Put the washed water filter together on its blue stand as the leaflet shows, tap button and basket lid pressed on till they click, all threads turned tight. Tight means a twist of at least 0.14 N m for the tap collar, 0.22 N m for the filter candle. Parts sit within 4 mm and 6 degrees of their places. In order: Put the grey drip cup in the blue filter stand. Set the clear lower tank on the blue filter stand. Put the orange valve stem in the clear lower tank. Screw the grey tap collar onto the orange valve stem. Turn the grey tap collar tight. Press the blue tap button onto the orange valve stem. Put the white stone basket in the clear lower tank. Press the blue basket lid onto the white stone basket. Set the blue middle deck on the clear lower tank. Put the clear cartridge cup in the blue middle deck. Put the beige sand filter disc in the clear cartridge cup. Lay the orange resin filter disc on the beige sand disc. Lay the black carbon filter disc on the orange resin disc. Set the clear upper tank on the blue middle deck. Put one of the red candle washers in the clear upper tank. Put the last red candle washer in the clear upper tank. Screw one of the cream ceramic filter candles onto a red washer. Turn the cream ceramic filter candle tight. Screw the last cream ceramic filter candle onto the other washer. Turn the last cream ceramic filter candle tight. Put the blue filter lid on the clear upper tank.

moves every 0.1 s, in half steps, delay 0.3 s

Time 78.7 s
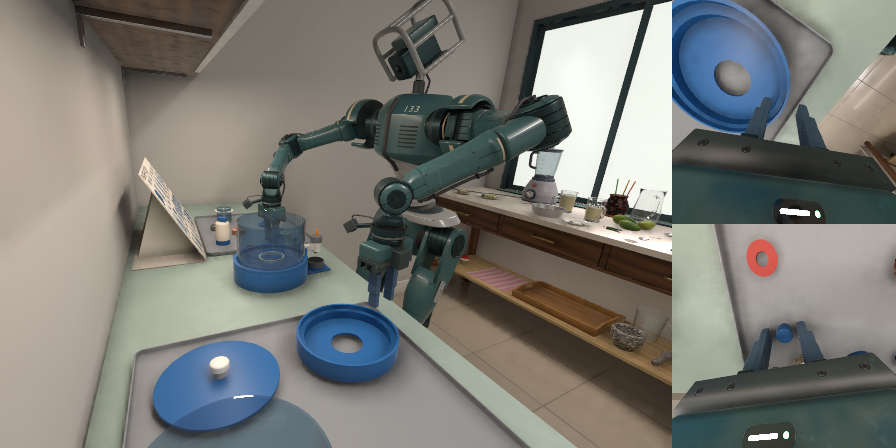C516 R454602521500600499433501574033e462524593 L533585396499600499574501567037e599495405

hold
hold
hold
hold
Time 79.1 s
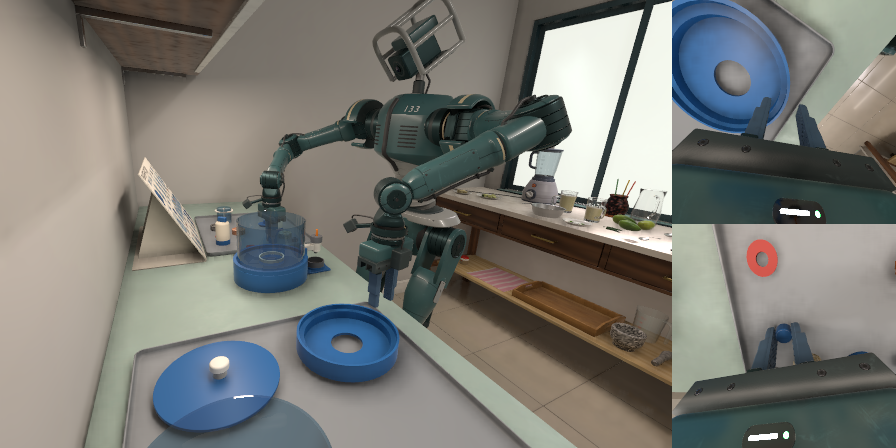C516 R454602521500600499433501574021e462524593 L533585396499600499574501567037e599495405

R501480498
R506458494500498500500
R519448478502486501500
R536450460502472501500
